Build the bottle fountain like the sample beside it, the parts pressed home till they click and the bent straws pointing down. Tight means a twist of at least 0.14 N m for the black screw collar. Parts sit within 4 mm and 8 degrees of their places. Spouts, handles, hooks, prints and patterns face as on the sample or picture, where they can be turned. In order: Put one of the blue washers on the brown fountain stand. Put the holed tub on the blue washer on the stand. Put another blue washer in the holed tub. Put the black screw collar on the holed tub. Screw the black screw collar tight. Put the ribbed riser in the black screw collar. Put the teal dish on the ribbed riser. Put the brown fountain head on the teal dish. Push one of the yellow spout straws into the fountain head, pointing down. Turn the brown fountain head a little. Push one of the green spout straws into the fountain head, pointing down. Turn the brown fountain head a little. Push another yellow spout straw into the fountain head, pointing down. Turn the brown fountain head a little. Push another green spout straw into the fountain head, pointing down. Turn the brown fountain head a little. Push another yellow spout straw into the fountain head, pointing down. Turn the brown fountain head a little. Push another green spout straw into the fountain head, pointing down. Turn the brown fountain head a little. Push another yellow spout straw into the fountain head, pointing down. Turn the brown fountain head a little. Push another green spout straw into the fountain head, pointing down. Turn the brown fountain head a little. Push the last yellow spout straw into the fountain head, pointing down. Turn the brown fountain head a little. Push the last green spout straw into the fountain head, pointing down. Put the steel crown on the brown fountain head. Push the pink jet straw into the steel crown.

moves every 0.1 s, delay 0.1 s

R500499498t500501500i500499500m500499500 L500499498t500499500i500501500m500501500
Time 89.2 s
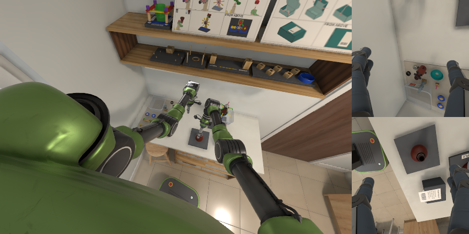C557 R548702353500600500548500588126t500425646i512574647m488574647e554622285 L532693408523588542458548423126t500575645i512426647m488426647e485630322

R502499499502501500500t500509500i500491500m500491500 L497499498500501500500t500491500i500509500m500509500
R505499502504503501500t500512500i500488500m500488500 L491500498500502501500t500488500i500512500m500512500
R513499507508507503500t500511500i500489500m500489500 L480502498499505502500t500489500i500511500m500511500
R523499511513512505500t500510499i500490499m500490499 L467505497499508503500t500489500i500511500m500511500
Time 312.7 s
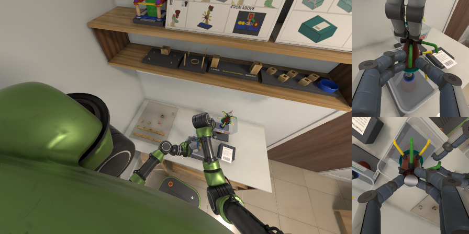C557 R546680332500600500409500458015t500483644i512515646m488515646e546650244 L533687322573536558561504421016t500517645i512484646m488484646e433647235

R501500499501499499500 L488496491493497503500
R500500499501493499500 L486498495487494506500
R500500499501486499500 L485502502482491509500
R500500499500480500500 L484509513477487512500
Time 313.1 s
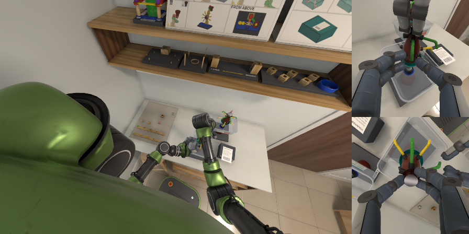C557 R546680332500600500411500454015t500483644i512515646m488515646e546650244 L529686320569544557564499423016t500517645i512484646m488484646e431645232

R501500499500478500500 L483514524474483513500
R501500500500476500500 L481519533472480513500
R501500500500476500500 L477523539472477513500
R500500500500476499500 L471525541473475512500
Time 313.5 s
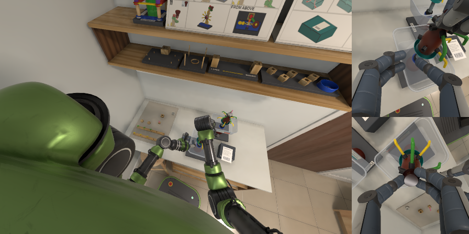C557 R546680332500600500425500434015t500483644i512515646m488515646e547651241 L523692328552568552577489438016t500517645i512484646m488484646e436648235

R500500499501476499500 L466525541474474511500
R500500499501476500500 L459525538475473508500
R500500499501477500500 L454524535475472507500
R500500499501484500500 L449523530476470505500
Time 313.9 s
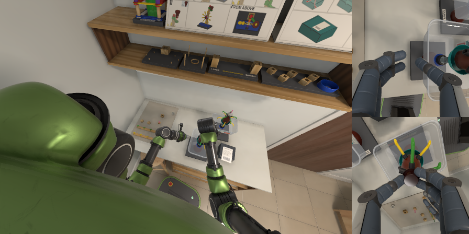C557 R545680332500600500445500417015t500483644i512515646m488515646e548652237 L511701341530587540593484467016t500517645i512484646m488484646e445652244

L445522526476469503500
L441522522478469501500
L438522518479468499500
R501500500500499499500 L436522514481468497500
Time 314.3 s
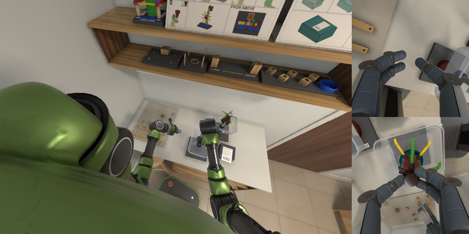C557 R545680332500600500454500411015t500483644i512515646m488515646e549653236 L493709350516596523598482504016t500517645i512484646m488484646e452654250

L434522512482467496500
L432522509484466495500
L431522507485465494500
L431522506487465494500
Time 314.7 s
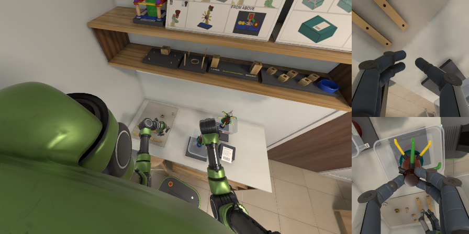C557 R545680332500600500454500411015t500483644i512515646m488515646e549653236 L471716354516598508588482544016t500517645i512484646m488484646e456655255

L431522505488464493500
L432523504489464493500
L434524503490464493500
L441524502490466493500
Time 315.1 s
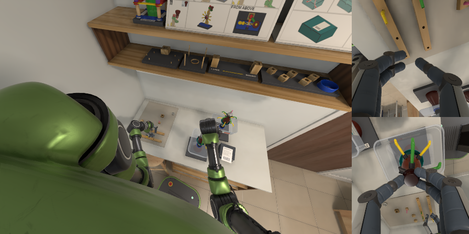C557 R545680332500600500455500411015t500483644i512515646m488515646e549653236 L449724355523597502562484577016t500517645i512484646m488484646e457655261

L450525502490468493500
R501500499501500500500 L465524501491473494500
L478522501493479495500
L490517499495487497500
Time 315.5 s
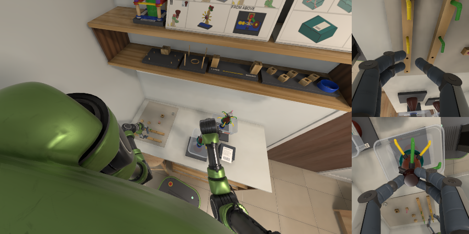C557 R546680332500600500455500411015t500483644i512515646m488515646e549653236 L434732356531595500531490595016t500517645i512484646m488484646e454655268

L497512499498493498500
hold
hold
hold
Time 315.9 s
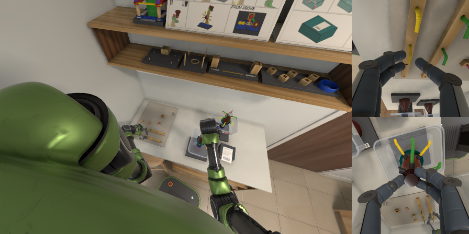C557 R546680332500600500454500411015t500483644i512515646m488515646e549653236 L432736356533594500522492597016t500517645i512484646m488484646e453655270

hold
L502503499500501501500
L504507499500503501500
L504508499
L504507499
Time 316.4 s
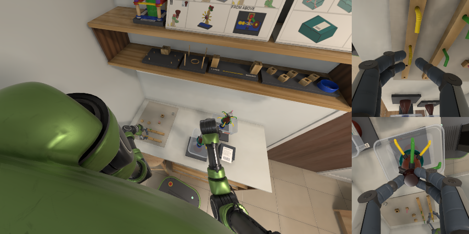C557 R546680332500600500454500411015t500483644i512515646m488515646e549653236 L433737356533594500524492597016t500517645i512484646m488484646e453655270

hold
hold
hold
Lt500496500i500503500m500503500
Lt500495500i500504500m500504500
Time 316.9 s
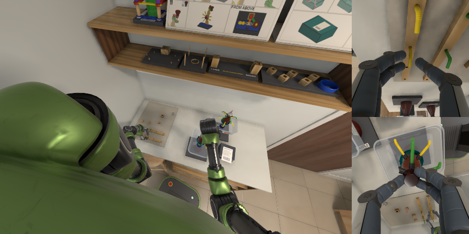C557 R546680332500600500454500411015t500483644i512515646m488515646e549653236 L434739356533595499525492597015t500517645i512484646m488484646e453655271

Li500504500
Lt500495500i500504500m500504500
Lt500495500i500504500m500504500
Lt500495500i500504500m500504500
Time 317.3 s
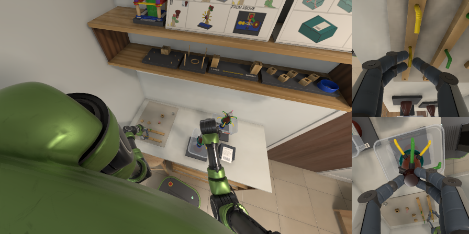C557 R546680332500600500454500411015t500483644i512515646m488515646e549653236 L434739356533595499525492597005t500511645i512489646m488489646e453655271

Lt500499500i500504500m500504500
Lt500498499i500501499m500501499
Lt500495497i500503498m500503498
Lt500491495i500505497m500505497
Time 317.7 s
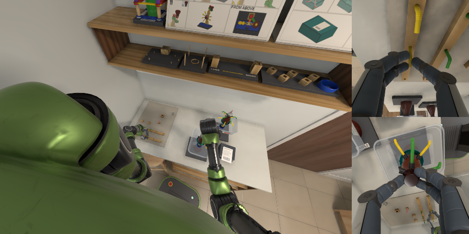C557 R546680332500600500454500411015t500483644i512515646m488515646e549653236 L434739356533595499525492597003t500510646i512490647m488490647e453655271

hold
Lt500493497i500506498
Lm500506498
hold
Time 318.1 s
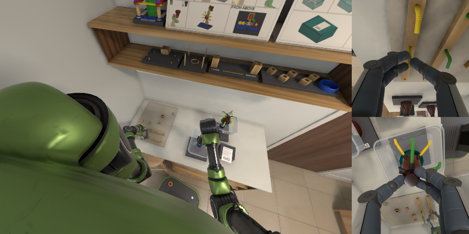C557 R546680332500600500454500411015t500483644i512515646m488515646e549653236 L434739356533595499525492597001t500508644i512490646m488490646e453655271

hold
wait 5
Rt500511496i500490497m500490497 L500496499
R501499499t500501500i500499500m500499500 L500493499
Rt500499500i500501500m500501500 L501489499
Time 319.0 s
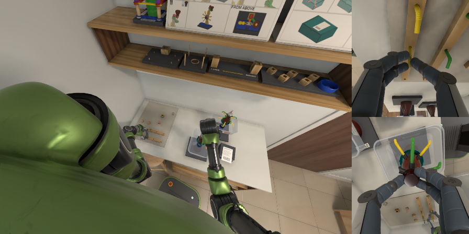C557 R546680332500600500454500411015t500483644i512515646m488515646e549653236 L434739356533595499525492597001t500508644i512490646m488491646e453655271

R501499498500501500500t500497500i500502500m500503500 L501486499
R501499498500507500500t500497500i500503500m500503500 L502484498
R500499498500514500500t500497500m500503500 L503482498501502500500
R500499499500520500500t500499500 L509476498502506502500
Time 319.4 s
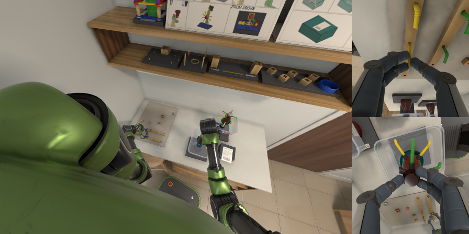C557 R546680332500600500453500412021t500480645i512518646m488518646e549653236 L434735356532595499525492597001t500508644i512490646m488491646e453655269

R500499499500522500500i500502500m500502500 L517470499504511504500
R500499498500523500500t500499500i500503500m500502500 L530467499507519506500
R501499498500524500500t500498500m500502500 L542469498509525508500
R501499498500524500500t500498501 L553473498510530509500
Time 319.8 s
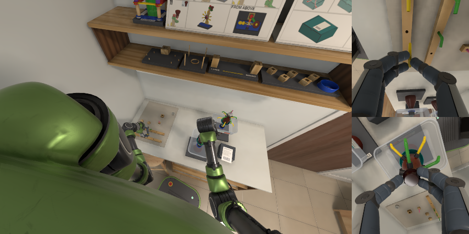C557 R546679332500600500434500425024t500479645i512520646m488521646e548652238 L438727356529596500535490593001t500508644i512490646m488491646e456655265

R501499498500524500500m500501500 L561478497511532509500
R501499498500523500500 L565482497511533508500
R500499498500522499500t500504500i500496500m500496500 L566485496512533508500
R500499499501516499500t500505500i500495500m500495500 L566486496513533508500
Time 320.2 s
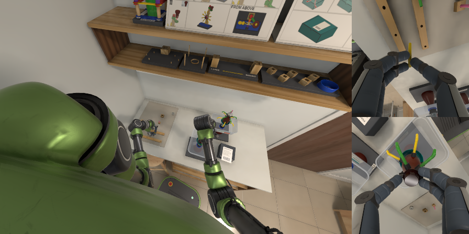C557 R546679332500600500416500445028t500477646i512522647m488522646e547651242 L456719356519598503566486574001t500508644i512490646m488491646e457655259

Rt500505500 L565487495515533508500
R501500499500504500500t500505500i500495500m500495500 L564486494517532507500t500494498i500507497
Rt500501500i500495500m500495500 L563486492518531506500
Rt500501500i500499500m500499500 L561485490519531505500
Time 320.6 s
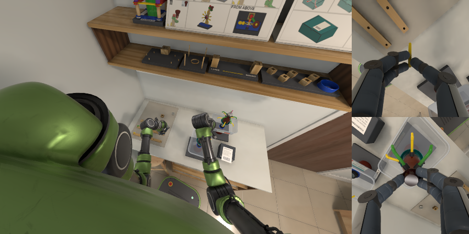C557 R546679332501600500409501458019t500482646i512517647m488518647e546650243 L477715355511599513589484543001t500508645i512490646m488491646e455654254

Rt500509496i500494497m500494497 L559485487521530504500
Rt500518492i500488495m500487495 L556484483522530502500
R500501498t500524488i500483492m500482492 L552483479523529500500
R500501498t500522489i500483493 L548483474523529499500
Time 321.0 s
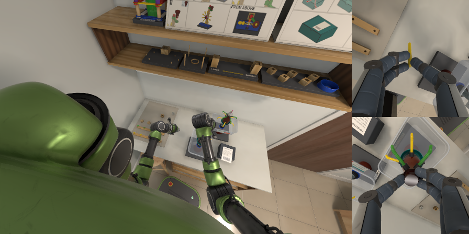C557 R546680332500600500409500458016t500483645i512516646m488517646e546650244 L496710352513594530599485506001t500509645i512491646m488491646e451654250

Rt500521490m500483493 L544484468523528498500
L539484462523528496500
L533486456523528494500
L527487452523528492500
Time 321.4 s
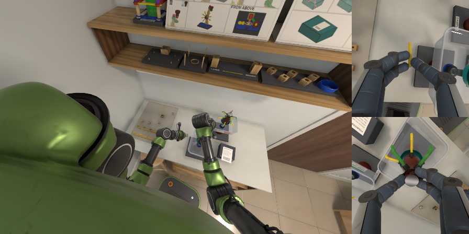C557 R546680332500600500409500458015t500484644i512516646m488516646e546650244 L511704343526584547595486471001t500509645i512491646m488491646e444652243

L523490449523528491500
L518492450523527490500
L515494452523526488500
L512496460523524487500
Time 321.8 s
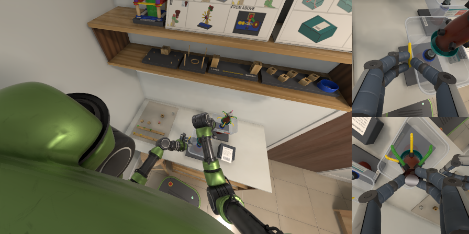C557 R546680332500600500409500458015t500484644i512516646m488516646e546650244 L520700328549567555580490441001t500509645i512491646m488491646e436647234

L511498471523521486500
L511499484520516488500
L512500494516512490500
L510500500511508493500
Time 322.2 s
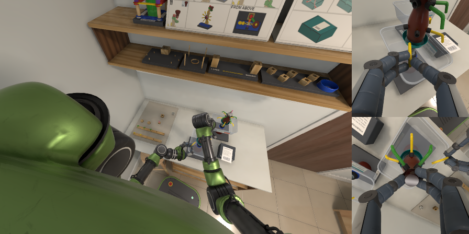C557 R546680332500600500409500458015t500484644i512516646m488516646e546650244 L524699317571545555562497422001t500509645i512491646m488491646e435645230

L508500502
L505500502
hold
hold
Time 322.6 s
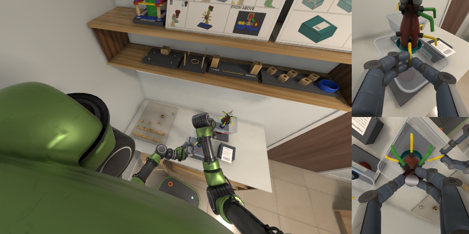C557 R546680332500600500409500458015t500484644i512516646m488516646e546650244 L527699318577535553556501417001t500509645i512491646m488491646e436647232

hold
L502499501501501501500
L503499502502501502500
L504499503502501502500
L504499503
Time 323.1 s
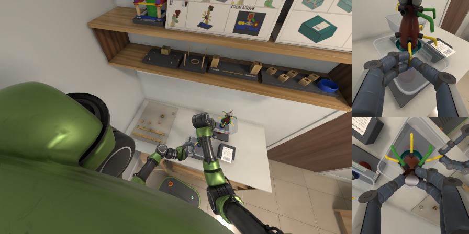C557 R546680332500600500409500458015t500484644i512516646m488516646e546650244 L528699318577535553556503417001t500509645i512491646m488491646e437647233

L504499503
L504499502
L503500501
L502500500
